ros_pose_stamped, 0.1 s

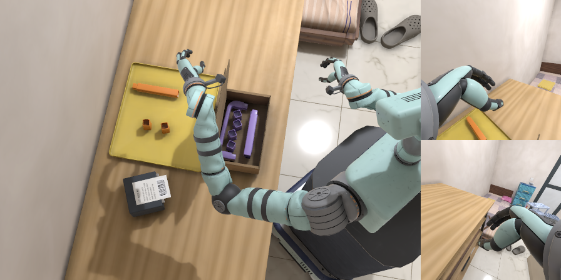R 391 -150 931, 51 24 -83, 61 -78 15, 33, tips 13 16 104, 18 62 105, 4 62 105. L 623 194 1129, 34 -66 -67, -94 -24 -24, 33, tips 12 -16 104, 18 -62 105, 3 -63 106. Base. Camera 39 591 2567, 24 -18 -95, -64 -76 -2
right_pose: {position: {x: 0.3909, y: -0.1501, z: 0.9307}, orientation: {x: -0.896, y: -0.332, z: -0.294, w: 0.024}}
right_gripper: {position: 0.0330}
right_thumb: {thumb_x: 0.0128, thumb_y: 0.0165, thumb_z: 0.1044}
right_index: {index_x: 0.0177, index_y: 0.0620, index_z: 0.1052}
right_middle: {middle_x: 0.0036, middle_y: 0.0621, middle_z: 0.1055}
left_pose: {position: {x: 0.6231, y: 0.1945, z: 1.1288}, orientation: {x: 0.691, y: -0.596, z: 0.379, w: 0.152}}
left_gripper: {position: 0.0335}
left_thumb: {thumb_x: 0.0122, thumb_y: -0.0163, thumb_z: 0.1045}
left_index: {index_x: 0.0181, index_y: -0.0622, index_z: 0.1052}
left_middle: {middle_x: 0.0031, middle_y: -0.0626, middle_z: 0.1056}
base: {forward: 0.0000, left: 0.0000, turn_left: 0.000}

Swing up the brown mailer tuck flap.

right_gripper: {position: 0.0332}
right_thumb: {thumb_x: 0.0130, thumb_y: 0.0161, thumb_z: 0.1045}
left_pose: {position: {x: 0.6232, y: 0.1945, z: 1.1283}, orientation: {x: 0.691, y: -0.596, z: 0.379, w: 0.152}}
left_gripper: {position: 0.0332}
left_thumb: {thumb_x: 0.0123, thumb_y: -0.0163, thumb_z: 0.1045}
left_index: {index_x: 0.0181, index_y: -0.0623, index_z: 0.1052}
base: {forward: 0.0000, left: -0.0002, turn_left: 0.001}
